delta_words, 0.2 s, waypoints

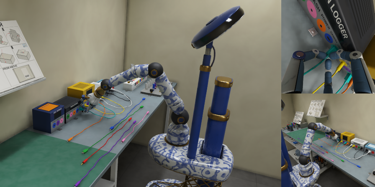R -319 728 1677, -58 79 19, -9 -29 95, 11, tips 0 -14 132, 11 6 132, -12 7 132. Base. Camera 1573, 3 33 94, 100 -8 0

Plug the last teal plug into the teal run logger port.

R right 0 cw 1 tipright 1 open 2t500499500i502501500m499501500 B500500500
